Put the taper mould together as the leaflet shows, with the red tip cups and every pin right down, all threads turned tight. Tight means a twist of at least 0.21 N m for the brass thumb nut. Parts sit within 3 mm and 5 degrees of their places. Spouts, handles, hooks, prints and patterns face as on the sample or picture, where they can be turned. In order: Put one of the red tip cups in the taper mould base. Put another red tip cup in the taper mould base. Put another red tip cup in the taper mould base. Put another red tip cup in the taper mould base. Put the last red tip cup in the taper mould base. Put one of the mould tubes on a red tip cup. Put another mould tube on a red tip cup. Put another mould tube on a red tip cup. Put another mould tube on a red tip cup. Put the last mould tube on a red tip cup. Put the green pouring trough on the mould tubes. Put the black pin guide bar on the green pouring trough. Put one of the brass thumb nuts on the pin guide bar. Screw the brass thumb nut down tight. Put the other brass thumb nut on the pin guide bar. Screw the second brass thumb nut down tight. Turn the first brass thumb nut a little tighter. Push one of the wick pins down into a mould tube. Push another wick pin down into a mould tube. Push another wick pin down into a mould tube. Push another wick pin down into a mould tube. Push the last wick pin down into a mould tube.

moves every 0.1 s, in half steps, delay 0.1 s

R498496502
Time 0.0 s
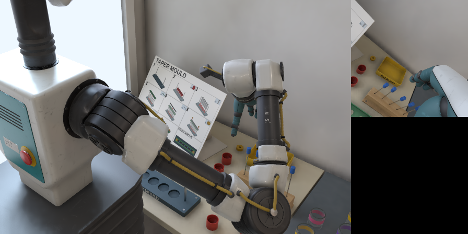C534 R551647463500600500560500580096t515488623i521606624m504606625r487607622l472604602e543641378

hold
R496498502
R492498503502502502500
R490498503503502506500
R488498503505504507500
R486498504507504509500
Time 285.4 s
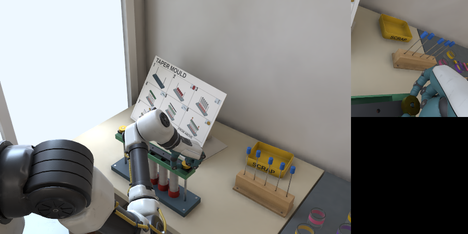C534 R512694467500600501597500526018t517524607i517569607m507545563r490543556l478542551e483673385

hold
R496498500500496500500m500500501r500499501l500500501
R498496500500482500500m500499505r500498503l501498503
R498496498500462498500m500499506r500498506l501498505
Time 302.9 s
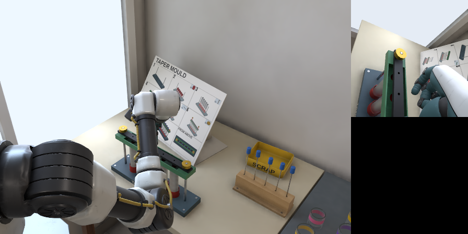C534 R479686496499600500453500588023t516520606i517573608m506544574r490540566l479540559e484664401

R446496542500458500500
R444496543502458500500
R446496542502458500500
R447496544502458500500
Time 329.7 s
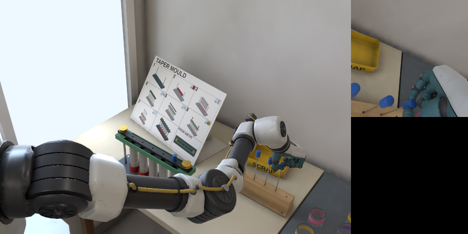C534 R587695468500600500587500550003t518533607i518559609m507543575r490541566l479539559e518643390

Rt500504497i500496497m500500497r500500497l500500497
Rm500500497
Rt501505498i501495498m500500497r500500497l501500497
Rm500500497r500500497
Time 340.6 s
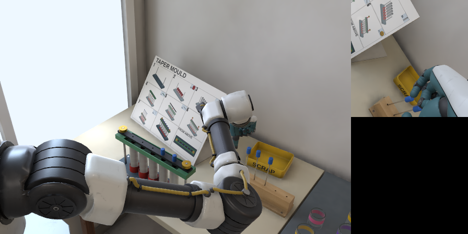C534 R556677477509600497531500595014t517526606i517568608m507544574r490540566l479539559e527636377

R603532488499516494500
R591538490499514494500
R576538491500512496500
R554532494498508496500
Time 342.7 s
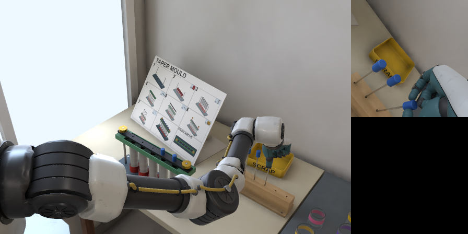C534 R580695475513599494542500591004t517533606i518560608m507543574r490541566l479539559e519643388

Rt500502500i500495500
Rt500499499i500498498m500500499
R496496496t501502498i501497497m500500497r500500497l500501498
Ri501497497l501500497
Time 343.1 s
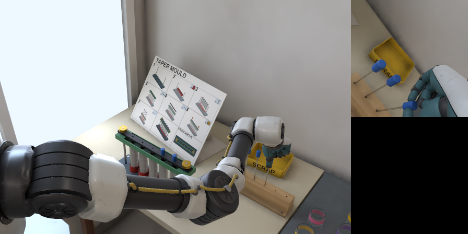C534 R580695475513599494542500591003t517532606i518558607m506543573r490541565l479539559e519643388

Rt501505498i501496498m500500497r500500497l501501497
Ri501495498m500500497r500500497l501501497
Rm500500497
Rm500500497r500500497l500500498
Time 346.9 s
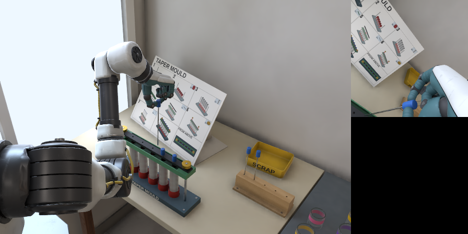C534 R489650488514599491564498577003t518534606i519558608m506545563r489543556l478542550e460657417

R486508500
R492506499
R494502499
hold
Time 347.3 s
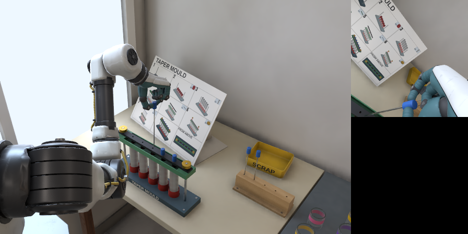C534 R488652488513599491565499576003t518534606i519558608m506545563r489543556l478542550e459658416

hold
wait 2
R496498500
R494500505
R493502509
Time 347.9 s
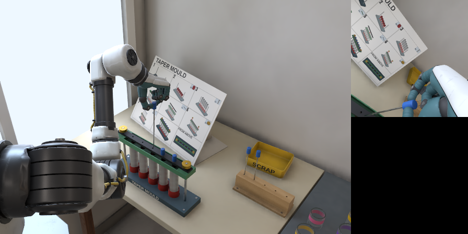C534 R487652489513599490565499576003t518534606i519558608m506545563r489543556l478542550e458658416

R493502509
R493502509
R494504505
R498508500
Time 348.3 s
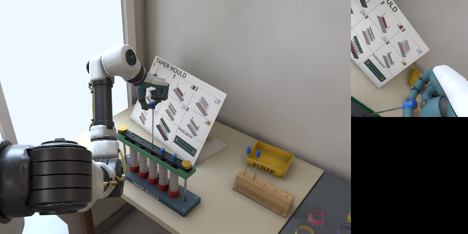C534 R486654491513599490565499576003t518534606i519558608m506545563r489543556l478542550e457657417

R498510496
R498510496
hold
hold
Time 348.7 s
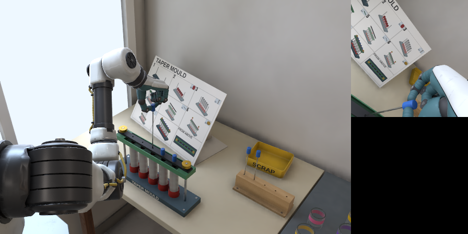C534 R486656491513599491565499576003t518534606i519558608m506545563r489543556l478542550e457658416

hold
R498518496
R496542496502500498500t500509496i501490494m500499501r500500501l501499501
R493574495502500496500t502515492i503484490
R494590497502500496500t502516491i504483489
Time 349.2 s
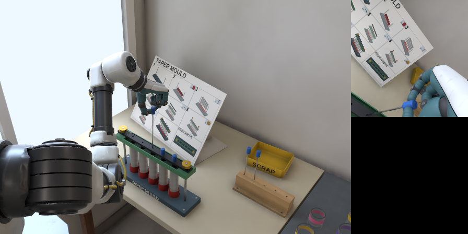C534 R486661491514599491565498576002t518534606i518558608m506545563r490543556l478541551e457662412

R494600497t501512494i503487492m500501499r500500499l500501500
R496598496502500498500t500508497i502491495l500501499
R498584496
R498568496
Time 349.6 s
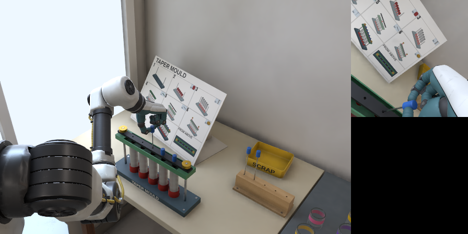C534 R486680490516598491565496576003t518534606i518558608m506545563r490543556l478542551e456669403

R498544498
R498530498
R500518498
R498516498
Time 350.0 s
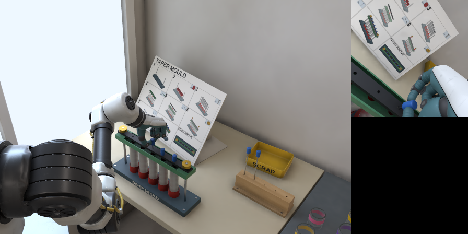C534 R486690490516598492565496576003t518534606i519558608m506546563r490543556l478542550e456670400

R498512498
R498514498
R498514498
R498514496
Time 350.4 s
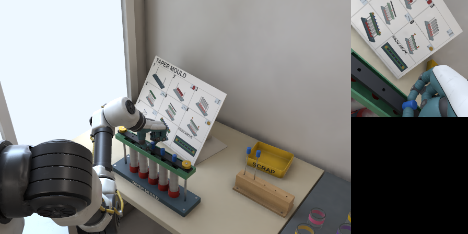C534 R486692490516598492565496576003t518534606i519558608m506546563r490543556l478542550e456671400

R498512496t502510495i502489493
Rt502512494i502487492
Rt502514493i502486491
Rt502516492i501484490
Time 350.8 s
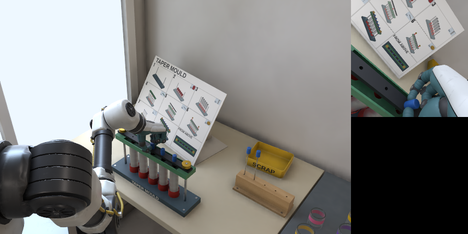C534 R486694490516598492565495576002t518534606i521558607m506546563r490543556l478542550e456671399

Rt503518490i501483489
Ri502482488
R498500496
R500498498498500500500t501510495i502490494
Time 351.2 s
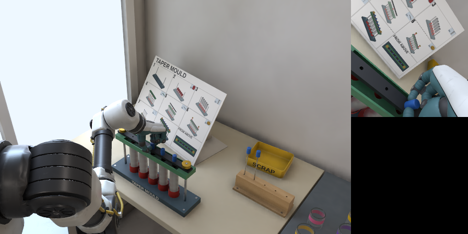C534 R486694490516598492565495576002t517534606i518558608m506546563r490543556l478542550e456671399

R500496498t499500500i501500500
Rt499498500i501502500
R498496496t499495502i500504500
Ri500503500
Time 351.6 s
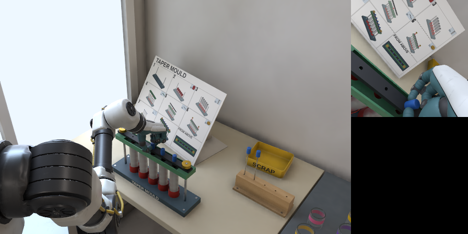C534 R486694490516598491565496576005t517533606i519560608m506546563r490543556l478542550e456671399

Rt500498500
Rt500499499
R498496498t501501499i500502500m500499503r500499502l500499501
R498492498
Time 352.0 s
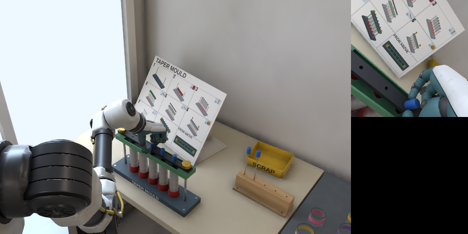C534 R486694490516598491565496576009t517530606i519562608m506545563r490543556l478542551e456671399

R500476498i500501500l501499502
R510458497t500496500i499504500m500499505r500499504l501499503
R540448495502500502500m500500506
R574450492502500504500i499503500m500500506l501499505
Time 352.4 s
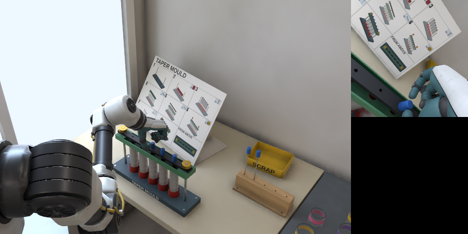C534 R488688490516598492565496576012t517528606i518566608m506544569r490541560l478540554e459670401

R601456488503500506500i499501500m500500504r500500502
R611464487503500506500m500499503r500500502l500499504
R613472487505500506500r500500502l500500502
R613478487505500506500m500500501r500500502l500500502
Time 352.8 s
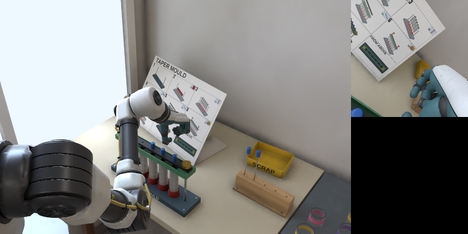C534 R508682488512599494565497576013t517527606i517567608m506543574r490541563l478539558e479667400

R613486487505500506500r500500502
R615492487503500506500r500500502
R615496487503500506500
R615496487505500506500r500499501
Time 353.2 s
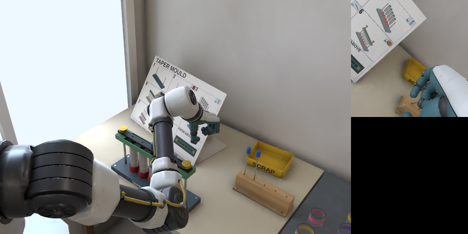C534 R530681487508600495565499576013t517527606i517567608m506543574r490541565l478539560e499660395

R615498487505500506500
R615502487505500506500
R613510487505500506500
R606516490505500506500
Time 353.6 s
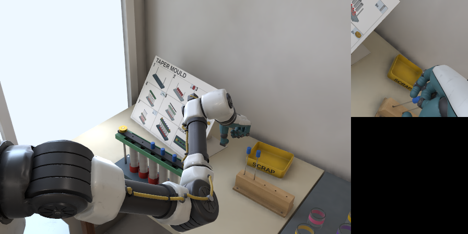C534 R553682485503600498565499576013t517527606i517567608m506543574r490540566l478539560e512650391

R593520489
R578520491502500504500
R556516494
R538510496502502502500
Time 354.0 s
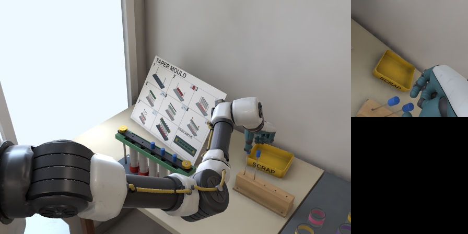C534 R569687483500600499565500576013t517527606i517567608m506543574r490540566l478539560e514645394

R520504496
hold
hold
hold
R498512496
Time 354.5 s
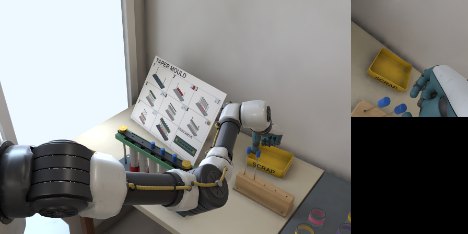C534 R572688483500600500565500576013t517527606i517567608m506543574r490540566l478539560e514644395

R498526496t500501500i500499500
R496534496500498500500t500503499i500497499m500500499r500500499l501500499
R496528498t500503500i500497500m500500501r500501500l501500500
R496516498i500498499m500500499
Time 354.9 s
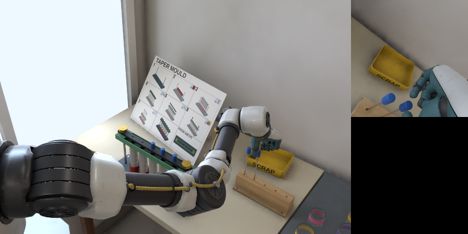C534 R572693483500600500564500576010t517529606i517565607m506543574r490540565l479539559e513645396

Rt500499500i500500501m500500501r500500501
Rt500501499i500498499m500500499r500500499
Rt500503500i500496500m500500501r500499500
Ri500495500
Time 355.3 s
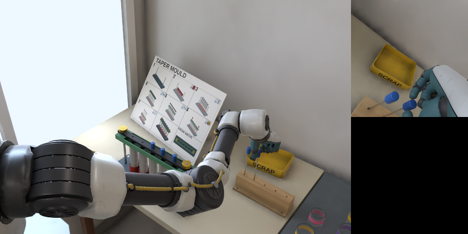C534 R572695483500600500565500576008t517530606i518563607m506543574r490540566l479539560e512646396

Rt500504501i500496501r500500501
Ri500495500
Ri501495500
Rt500498499i500499499
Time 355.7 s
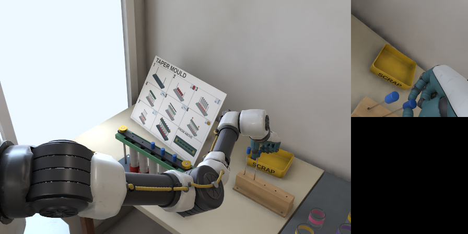C534 R572695483500600500565500576003t517533607i518559609m506543574r490540566l479539560e512646396

Rt501501498i501497498m500500498r500500498l500500499
Rt501504497i501496497m500500497r500500497l500500497
Rm500500497r500500497
Rt500505498i500495498m500500497r500500497l501500497
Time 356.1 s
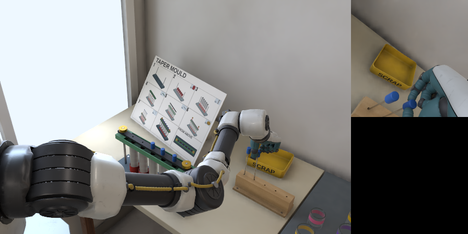C534 R572695483500600500565500576002t518534605i519558607m506543572r490540564l479539557e512646396

Rm500500497r500500497
Ri501495498m500500497r500500497l501501498
Rm500500497r500500497l500500498
hold
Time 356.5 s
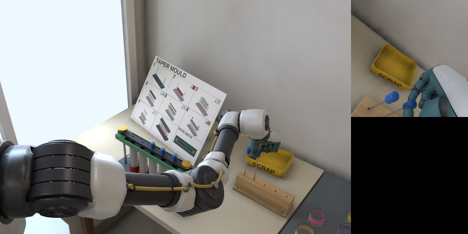C534 R572695483500600500565500576002t518534606i518558608m506543568r490540560l479540554e512646396

R498482496m500500497r500501497l500500498
R498460496
R498430498m500500497l500501498
R498404496
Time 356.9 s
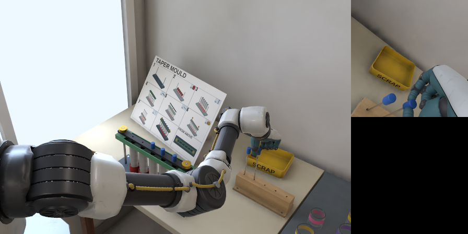C534 R572689483500600500565500576002t518534606i519558608m506543565r491541558l479540552e514644395

R496386496500502500500m500501498r499501499l500501499
R496378496
R486386500502504500500
R466404502502504500500i501494497m500501500r500502499l500501499
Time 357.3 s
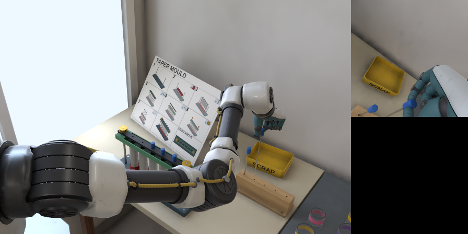C534 R571668483500600500566499575002t518534606i519558608m506544563r490541557l478541551e519638394

R436428505502506500500
R409452510502506498500
R389472513500506500500
R381478516500504500500
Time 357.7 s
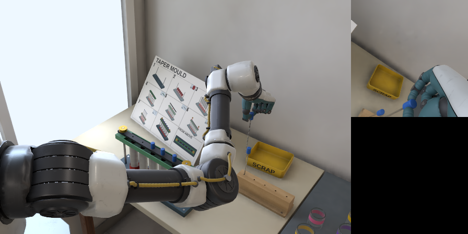C534 R556658485501600502569498573002t518534606i519558608m506545563r490543556l478542551e517640394

R379478516502504500500
R381480516502506500500
R383480515500506500500
R381478516500506500500
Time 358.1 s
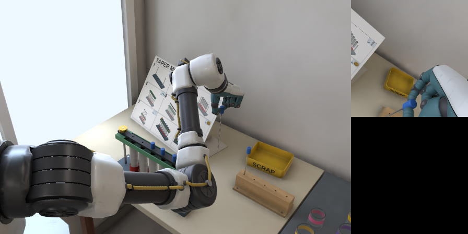C534 R533654488502600503571497570002t518534606i519558608m506545563r490543556l478542551e505649402

R381478516
R379478514502504500500
R379480514502504500500
R381482514502506498500
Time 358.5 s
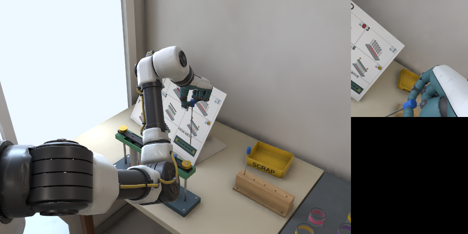C534 R511651491502600504573496568002t518534606i519558608m506545563r490543556l478542551e484655412

R383486513500506498500
R389492513500506500500
R401498511500504500500
R417502509
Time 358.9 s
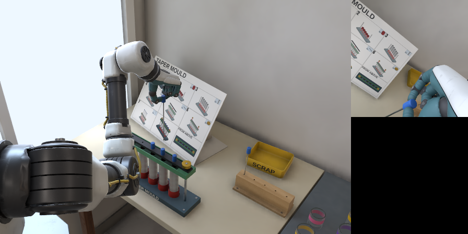C534 R490649494503600504576495565002t518534606i519558608m506545563r490543556l478542551e462656418

R434504507502502500500
R452506503
R468506502500502500500
R480508500
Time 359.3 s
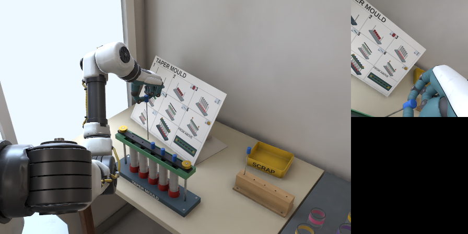C534 R480651496503600505576494564002t518534606i519558608m506545563r490543556l478542551e452656418

R490506499
R494504499
hold
hold
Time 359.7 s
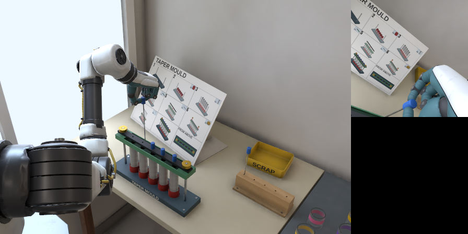C534 R478652496503600504577495564002t518534606i519558608m506545563r490543556l478542551e451657417

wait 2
R494498501
R490500503
R489500505
R489500505
R489500507
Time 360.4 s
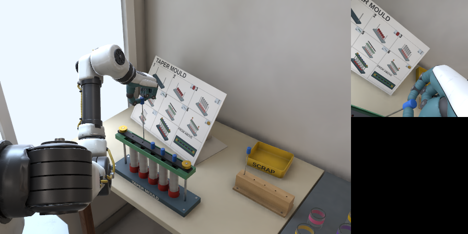C534 R477653497503600504577495564002t518534606i519558608m506545563r490543556l478542551e450656418

R491502505
R494504501
R498508498
R498510496
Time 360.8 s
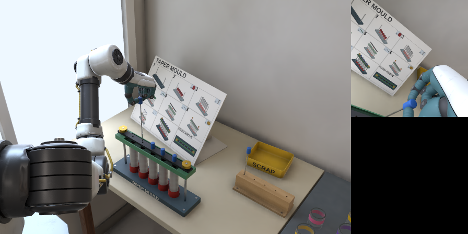C534 R476654498503600504577495564002t518534606i519558608m506545563r490543556l478542551e449656417

R498508498
R498504498
hold
Rt501503499
